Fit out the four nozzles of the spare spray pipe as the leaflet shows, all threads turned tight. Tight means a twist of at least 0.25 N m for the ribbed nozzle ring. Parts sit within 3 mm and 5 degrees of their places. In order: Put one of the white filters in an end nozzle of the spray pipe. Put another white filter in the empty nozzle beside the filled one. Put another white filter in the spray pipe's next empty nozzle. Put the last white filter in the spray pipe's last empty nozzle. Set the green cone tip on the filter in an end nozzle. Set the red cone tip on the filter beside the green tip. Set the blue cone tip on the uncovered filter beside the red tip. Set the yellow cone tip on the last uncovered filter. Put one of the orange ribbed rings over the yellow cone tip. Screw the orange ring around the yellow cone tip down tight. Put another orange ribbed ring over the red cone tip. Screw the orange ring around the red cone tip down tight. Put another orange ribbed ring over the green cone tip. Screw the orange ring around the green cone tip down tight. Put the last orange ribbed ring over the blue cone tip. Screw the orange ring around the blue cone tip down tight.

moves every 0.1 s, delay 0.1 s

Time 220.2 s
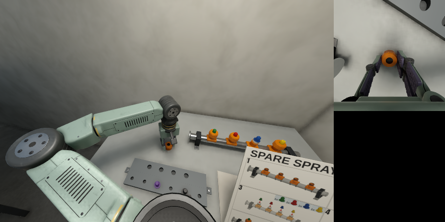C540 R503628328500600500403500476039e424568283

hold
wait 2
R501489500500498500500
R502476500500496500500
R507465499500491500500
R515460499500486500500
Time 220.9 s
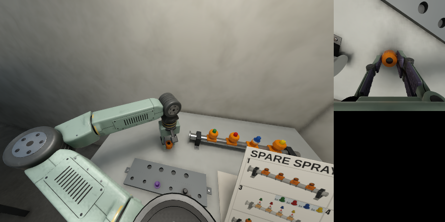C540 R504624327500600500404500473038e425566283

R524458499499482500500
R533458498499480500500
R540463497500480500500
R545467496500480500500e533477530
R549474496500480500500e535484533
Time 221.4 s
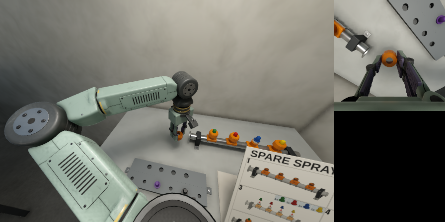C540 R517603326500600500416500445038e435550291

R551479497500480499500e538492536
R552483497500479499500e542497537
R554486496500479499500e545497535
R554490496500480500500e548497532
R555492496501480500500e550496528
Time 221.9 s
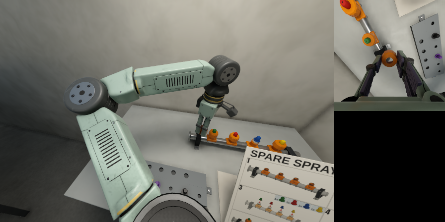C540 R543592324500600499441499419038e455545309

R555495496501480499500e551500526
R555497496501479499500e552501522
R556499496500479499500e554505520
R556501497500479499500e555505516
R556504496500480499500e554502511
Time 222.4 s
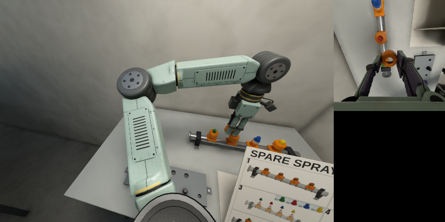C540 R571590322500600500473500404038e483544321

R554506496501480499500
R546507497501483499500e543500502
R535506498501486499500e535511505
R519505500500492499500e519513505
Re507507503
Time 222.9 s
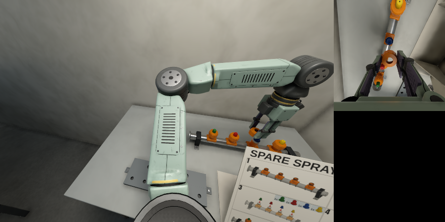C540 R596592320500600500505500400038e507546325

hold
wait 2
R500500500
hold
hold
R512508501
